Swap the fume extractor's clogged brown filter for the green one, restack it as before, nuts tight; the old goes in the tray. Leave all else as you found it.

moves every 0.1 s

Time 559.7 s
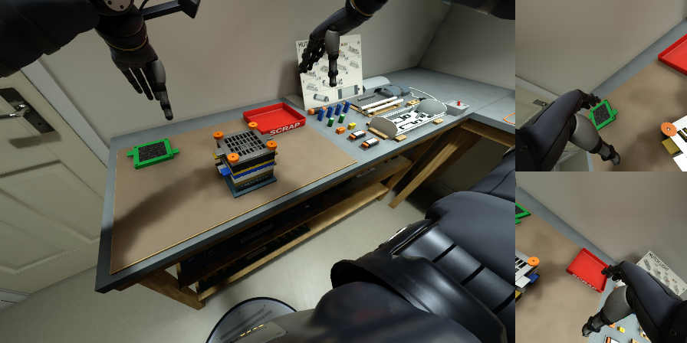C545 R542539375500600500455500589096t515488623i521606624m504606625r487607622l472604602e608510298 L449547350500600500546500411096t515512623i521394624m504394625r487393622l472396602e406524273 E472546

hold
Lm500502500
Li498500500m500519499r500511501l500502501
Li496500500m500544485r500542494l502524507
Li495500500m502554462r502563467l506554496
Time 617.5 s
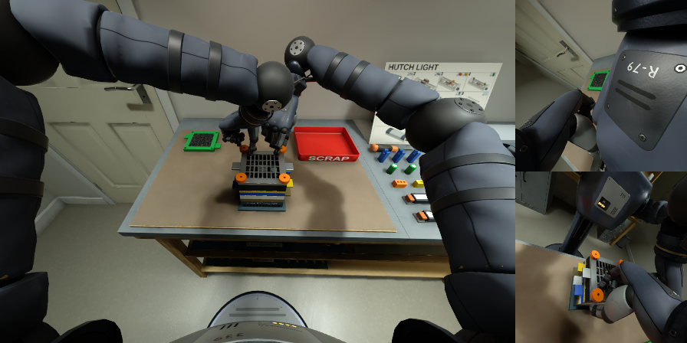C547 R520580344500600499445500416021t515521625i515572625m506543573r490539564l478539558e582545315 L493580345500600500559500419022t515479624i515427626m506457573r490460565l479461559e435511306 E500548

R501499499501554500500m500500501r500500502l501500502e551498480 L500499499500553500500
R500499499500555500500 L500499499500554500500
R500499500500555501500e545491474 L500500499500555500500e449518489
R500500500500554501500 L499501500500553499500
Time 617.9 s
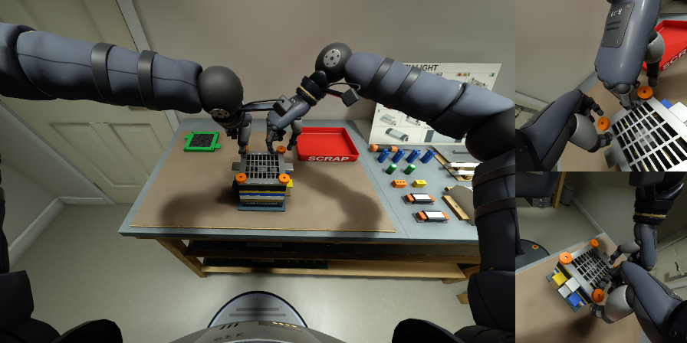C547 R520580344501600499401501484021t515521625i515572625m506543574r491540566l479539560e602543305 L494580345499600500481499402022t515479624i515427626m506457574r490460566l478461560e414516303 E500548

R500499500501549501500e529480475 L499500500500549499500
R500499500501545501500e519473478 L499500500500545499500
R500499499500543501500 L500500500500542499500
R500500499500541501500 L500499501500541500500
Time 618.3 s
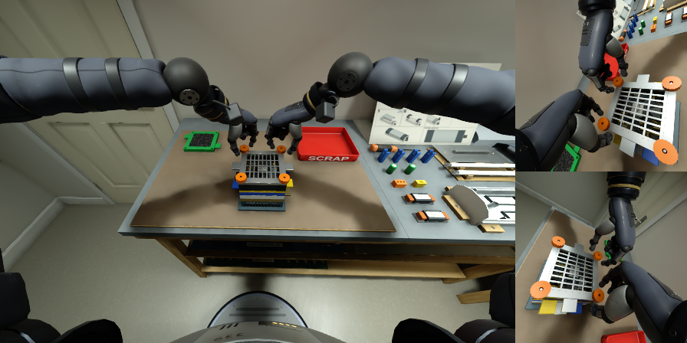C547 R520580344500600500413500549021t516521625i515572625m506543574r491540566l479539560e611532296 L494580345500600500424500435022t515479624i515427626m506457574r490460566l478461560e401526300 E500548

R500500500500541500500 L500500501500541500500e494536509
R500500500500541500500 L500500501500541500500e501548515
R499500500500541500500 L499501500500541500500e511546518
R499500500500543500500e480491512 L499501500500543500500
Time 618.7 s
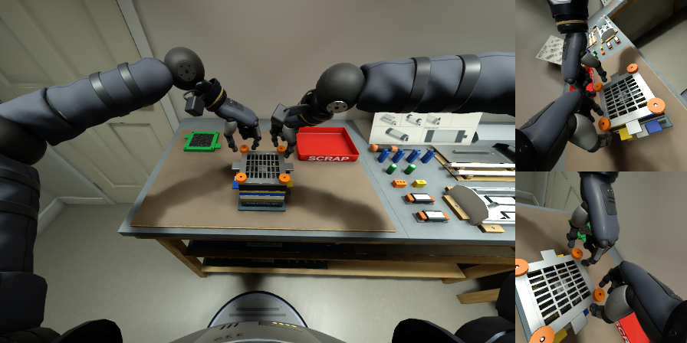C547 R520580344500600500458500591021t515521625i515572625m506543574r491540566l479539560e607521294 L493580345500600500400500491022t515479624i515427626m506457574r490460566l478461560e401544306 E500548

R500500500500549501500 L500500500500549500500
R500501501500554501500 L501500501500553500500
R500500501499555500500e449480517 L501501500500555500500e545503520
R499500500499555500500t499508500i500493501 L500500500500555500500t500492500i500509500e550495518
